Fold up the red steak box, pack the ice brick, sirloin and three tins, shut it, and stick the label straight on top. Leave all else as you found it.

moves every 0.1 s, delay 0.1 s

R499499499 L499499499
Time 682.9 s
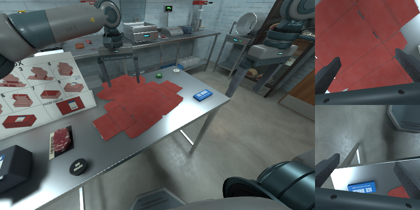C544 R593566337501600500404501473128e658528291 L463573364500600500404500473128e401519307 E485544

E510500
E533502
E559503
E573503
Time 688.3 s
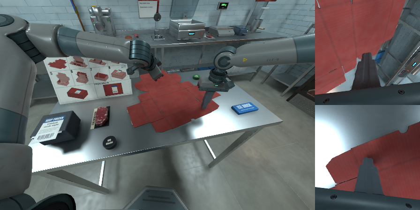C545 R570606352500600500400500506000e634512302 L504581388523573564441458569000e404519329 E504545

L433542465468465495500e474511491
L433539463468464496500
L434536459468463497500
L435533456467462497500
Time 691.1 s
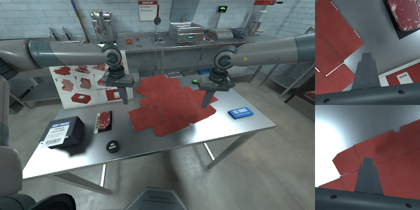C544 R570605352500600500400500506000e634512302 L460606359500600500400500507000e384528320 E504545

L500498499
hold
hold
B500498502
B498491506
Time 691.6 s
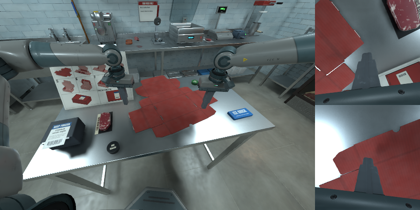C544 R570605352500600500400500506000e634512302 L460606359500600500400500507000e384528320 E504545

R500499499 B497482513
B495473520
R503499498 B494464526
B492455531
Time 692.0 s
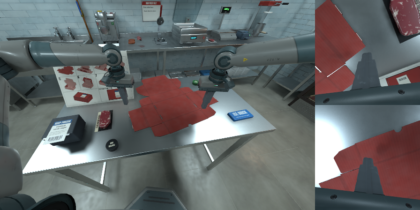C545 R570605352500600500400500506000e635512301 L460606358500600500400500507000e385528320 E504545

B492449536
B491443541
B491438544
B490435546
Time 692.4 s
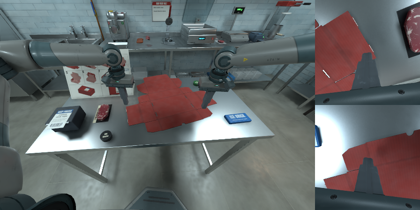C544 R570605352500600500400500507000e635512302 L460606359500600500400500507000e385528320 E504545

B490434548
B490433549
B491433548
B491435546
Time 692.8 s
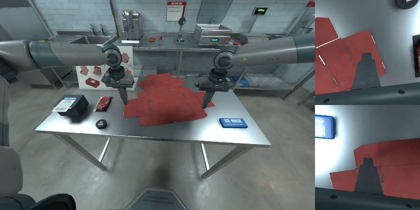C544 R570605352500600500400500506000e634512302 L460606359500600500400500507000e384528320 E504545

B491439544
B491444540
B492450536
B493457531
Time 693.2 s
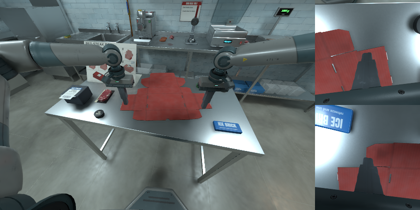C544 R569606352500600500400500506000e635512303 L459606359500600500400500507000e385528318 E504545

B494465526
B495473519
B497482512
B499492506
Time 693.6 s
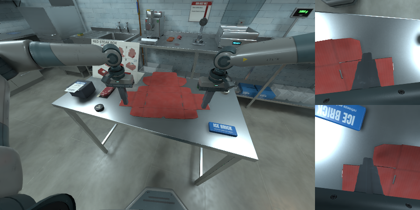C544 R569606352500600500400500506000e633512302 L459606359500600500400500507000e383528320 E504545

hold
hold
hold
hold
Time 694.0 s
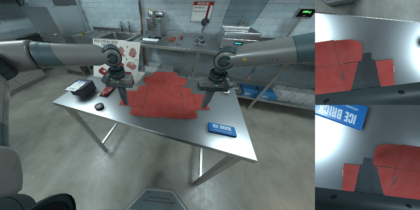C545 R570605352500600500400500506000e634512301 L460606359500600500400500507000e385528320 E504545

hold
hold
hold
hold
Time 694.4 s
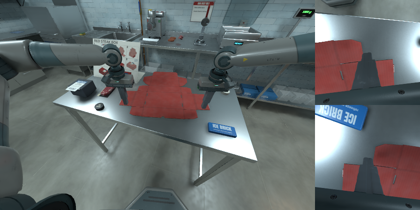C544 R569605352500600500400500506000e634512302 L460606359500600500400500507000e384528320 E504545

R499511500 L499511500
R499524500 L499523501
R500534501 L499534501
R499536501 L499536502
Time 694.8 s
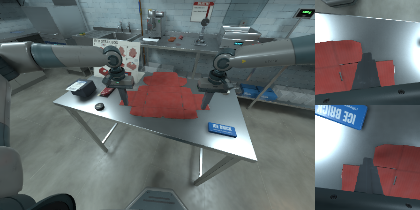C544 R569608352500600500400500507000e634513303 L460609359500600500400500507000e384530321 E504545

R499529501 L500528501
R500519499e497509507 L500519500
R500511498 L500511499
R500508498 L500508498
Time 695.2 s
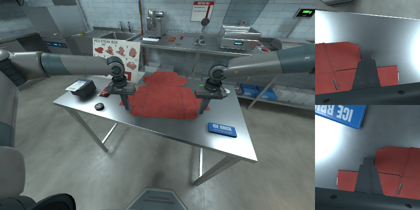C545 R569619352500600500400500506000e633519305 L459619359500600500400500507000e384535322 E504545

R500508499 L500507499
R500507500 L500507499
R500506500
hold
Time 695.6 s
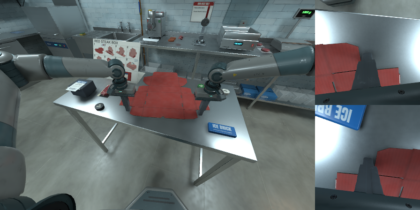C544 R569621353500600500400500506000e633520307 L459621360500600500400500507000e385537323 E504545

hold
R497502500 L503503499
R494499500 L506500499
R492499500 L508500499
